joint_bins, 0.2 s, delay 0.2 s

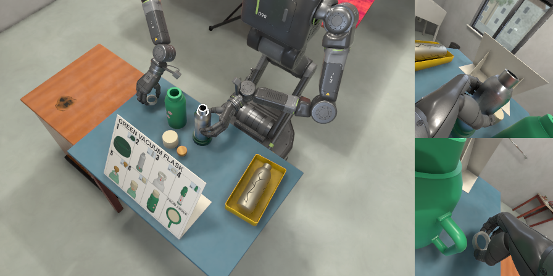R joints 86 55 -122 105 28 -50 96, 481 -292 789, 1 0 -100, 98 -18 1, 40, tips 15 16 124, 21 71 126, 4 71 126, -13 63 121, -27 65 109. L joints 27 22 -72 104 135 65 -17, 472 -18 857, 67 -68 -28, -71 -70 -1, 59, tips 15 -10 124, 21 -83 125, 4 -84 125, -13 -84 121, -28 -81 109. Torso joints 309. Base. Camera 1032 419 1926, -42 -30 -86, -62 79 2

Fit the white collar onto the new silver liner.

133 128 124 129 130 129 129 67 128 128 128 128 128 128 128 128 128 128 128 128 128 128 128 128 128 128 128 128 128 128 116 127 128 128 127 128 128 128 128 128 129 128 128 128 128 128 128 128 128 128
